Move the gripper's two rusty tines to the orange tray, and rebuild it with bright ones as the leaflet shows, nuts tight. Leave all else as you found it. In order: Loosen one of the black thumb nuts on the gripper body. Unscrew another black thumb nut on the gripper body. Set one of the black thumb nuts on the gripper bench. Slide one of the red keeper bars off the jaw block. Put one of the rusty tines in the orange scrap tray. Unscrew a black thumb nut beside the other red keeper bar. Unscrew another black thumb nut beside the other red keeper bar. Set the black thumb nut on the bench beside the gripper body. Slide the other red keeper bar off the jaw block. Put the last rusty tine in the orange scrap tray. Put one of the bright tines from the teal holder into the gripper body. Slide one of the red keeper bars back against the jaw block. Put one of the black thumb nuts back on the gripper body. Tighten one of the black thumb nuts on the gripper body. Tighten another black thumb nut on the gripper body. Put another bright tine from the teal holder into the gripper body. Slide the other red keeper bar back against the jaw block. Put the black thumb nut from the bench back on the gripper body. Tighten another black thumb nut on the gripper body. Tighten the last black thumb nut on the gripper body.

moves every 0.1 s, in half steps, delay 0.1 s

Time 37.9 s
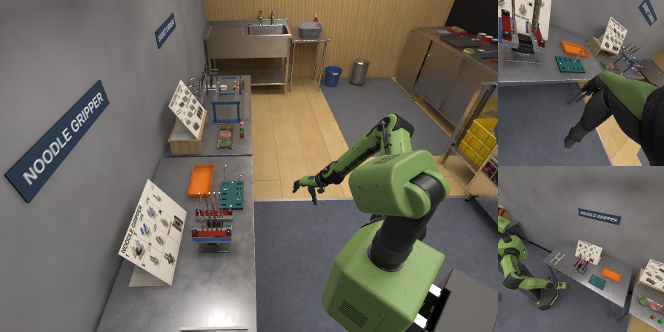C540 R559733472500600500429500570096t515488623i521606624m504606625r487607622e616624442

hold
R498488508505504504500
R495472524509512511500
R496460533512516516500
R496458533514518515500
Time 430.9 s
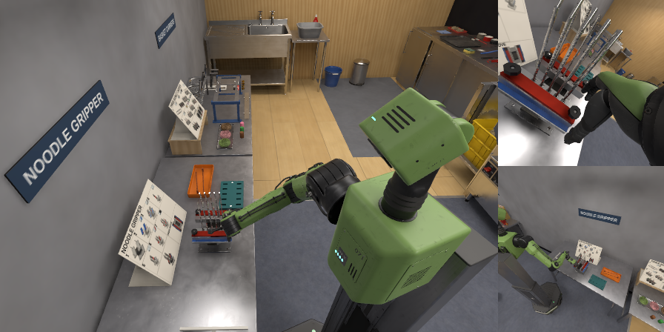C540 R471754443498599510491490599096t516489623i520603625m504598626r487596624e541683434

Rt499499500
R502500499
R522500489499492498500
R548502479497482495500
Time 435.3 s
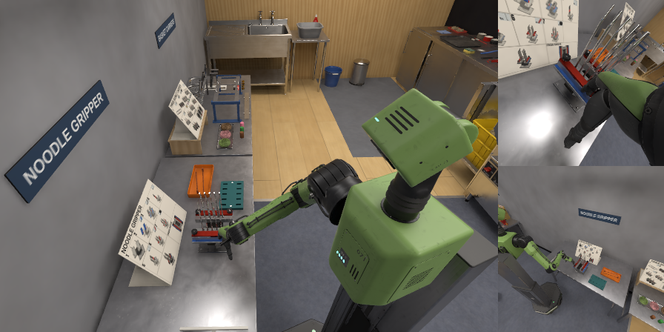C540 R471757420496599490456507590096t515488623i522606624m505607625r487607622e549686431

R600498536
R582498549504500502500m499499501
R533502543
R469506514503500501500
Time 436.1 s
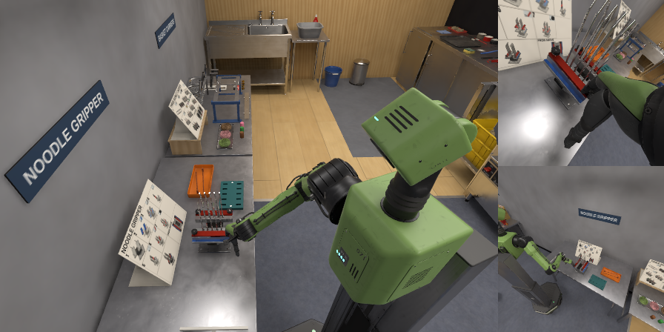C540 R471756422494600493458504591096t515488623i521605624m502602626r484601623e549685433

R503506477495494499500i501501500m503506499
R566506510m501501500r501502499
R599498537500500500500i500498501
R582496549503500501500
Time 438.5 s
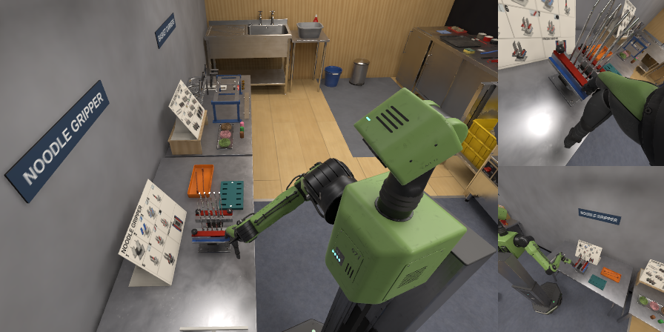C540 R485757425495599491456506590096t515488623i521606624m504607625r487607621e556678439

hold
hold
hold
R500502500
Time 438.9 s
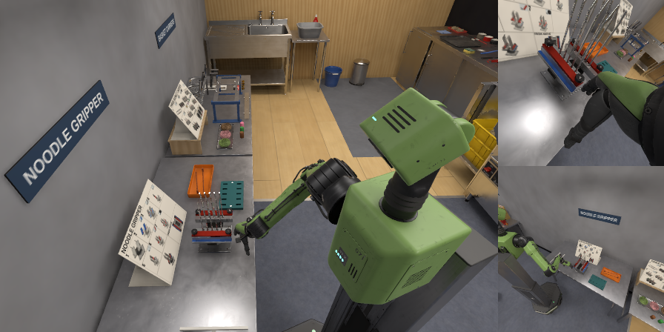C540 R485757425496599490456507590096t515488623i521606624m504607625r487607621e558676441

hold
R501500509501500502500
R490502522504500502500
R468502517
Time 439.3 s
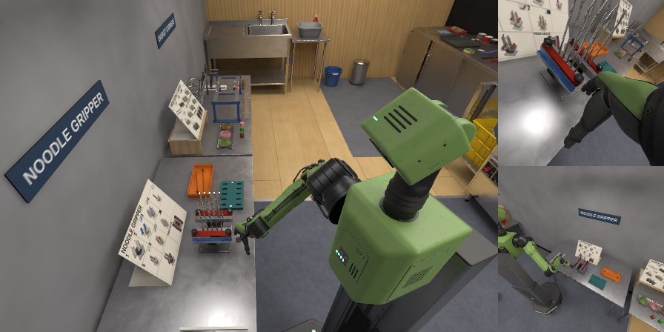C540 R486757428495599491456505590096t515488623i521606624m504607625r487607621e557675442

R439502492503500501500
R420500466
R404496452498498501500i503503499
R425498456496496500500i505509498
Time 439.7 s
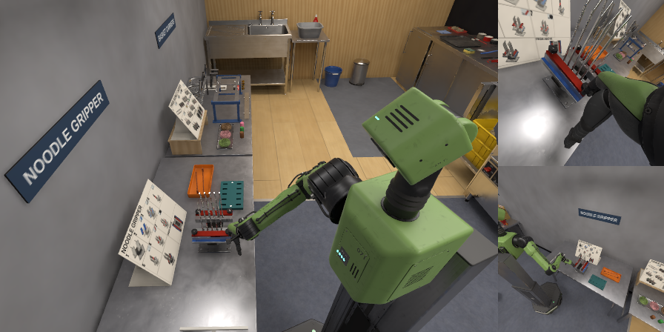C540 R474756424494600493458504591096t515488623i520604625m500598626r485605622e550684434

R473504467495494499500m503510499
R540508493i501500500m501502500r503505499
R591502525r501501500
R597498545501498502500
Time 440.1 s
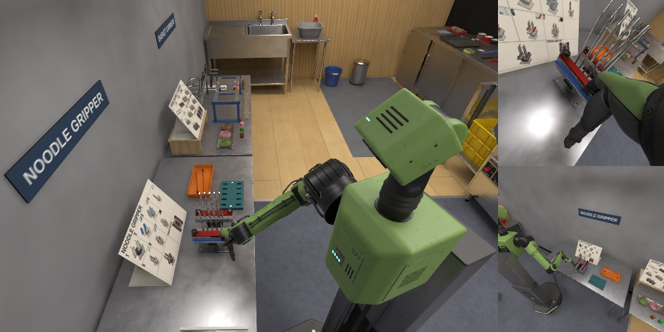C540 R477757422496599490456507590096t515488623i521604625m504607625r488607621e553682436

R560500550504500502500
R500504531
R447506497503500501500
R417502466
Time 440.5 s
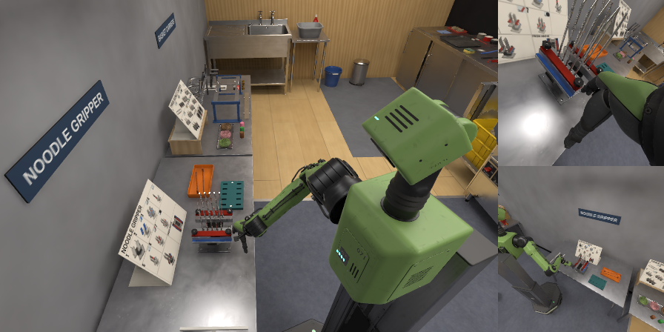C540 R481758428495600493457504590096t515488623i517600626m504607626r488607621e555678440

R406496451498498501500i503506498
R427496455496496500500i504511497m503504499
R473504467495494499500i502506498m505511498r503502499
R535508493i501503499m502503499r503505499
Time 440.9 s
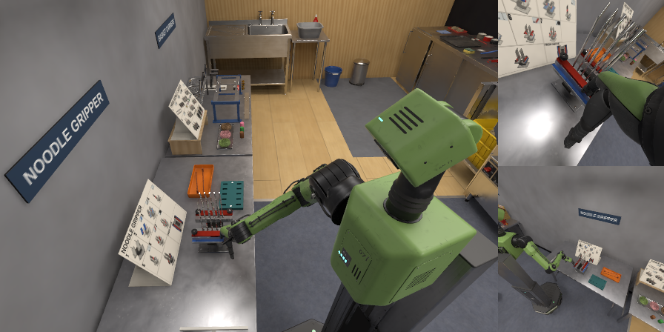C540 R469757420495599491457506590096t515488623i521605624m503606625r487606622e548686431

R588502522m501500500r500501500
R595498543501500502500
R562500549504500502500
R502504531
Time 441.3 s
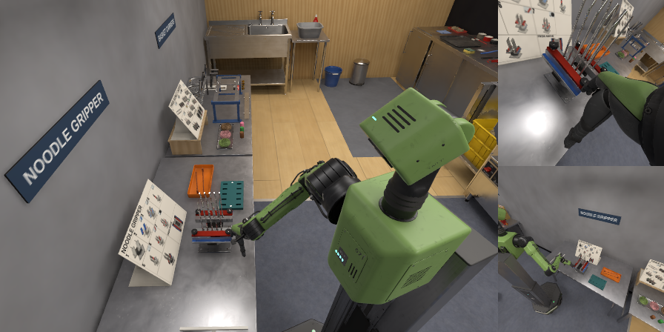C540 R485757427494599491456505590096t515488623i521604625m504607625r487607622e557676441

R445506498
R415502467
R406496451i503505498
R429496451496496500500i504510497m503504500
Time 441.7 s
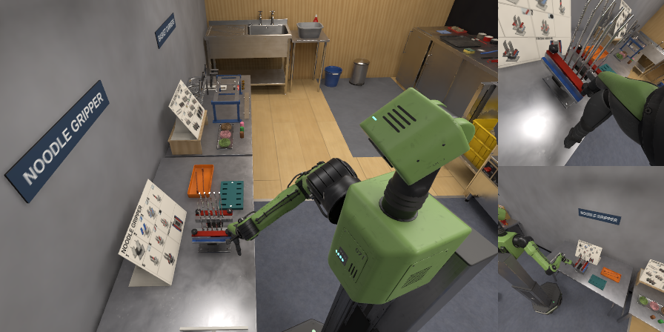C540 R472756422494600493458504591096t515488623i520602625m502602626r483602623e550684434

R477504460493494497500m505511499r503502499
R538508486i501503499m502503500r503504499
R591502520m501500500
R595498543501498502500
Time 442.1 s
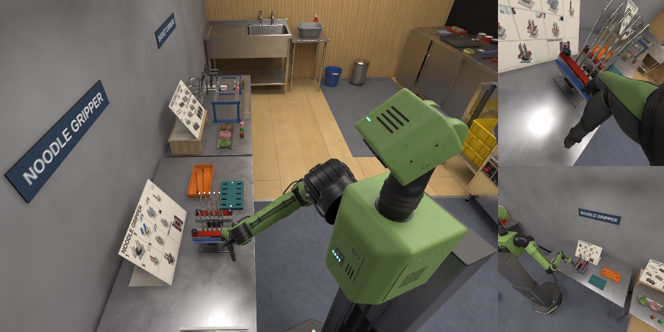C540 R477758421496599490456507590096t515488623i521604625m504607625r488607622e554683435

R562498549502500503500r500499500
R501502530504500502500
R447506497
R416504468
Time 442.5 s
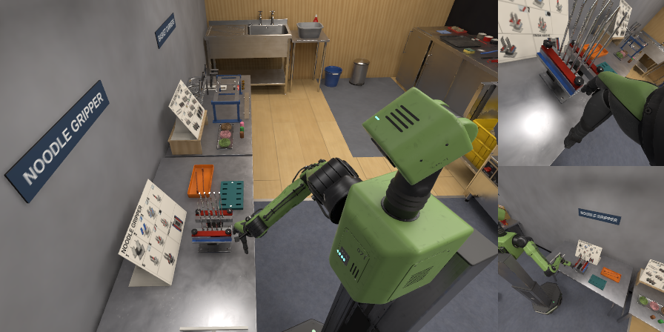C540 R479758426495600492456505590096t515488623i520601626m503605626r488606622e555678439

R411498455499500498500
R439496457496498500500i501505498m503505499
R499502475i500503499m503507499
R559504502496498498500m501501500
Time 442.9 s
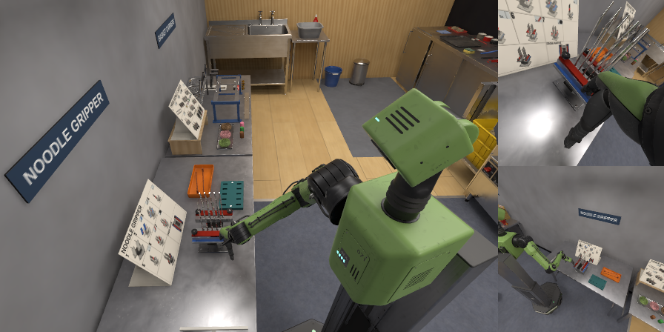C540 R471757419496599491457507590096t515488623i521603625m503607625r488606622e549686432

R590500526r500501500
R584498532
R554498521
R523500507
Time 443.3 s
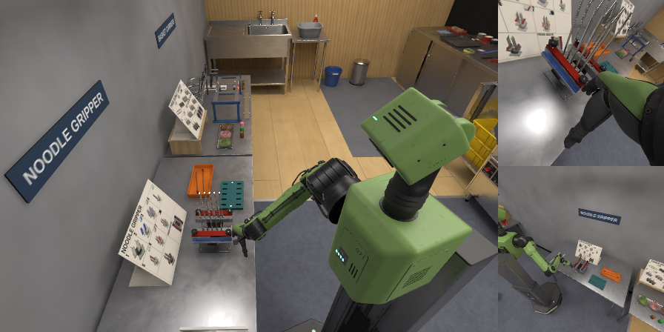C540 R486757424495599490456507590096t515488623i521606624m504607625r488607622e558677440

R504502502
hold
hold
hold
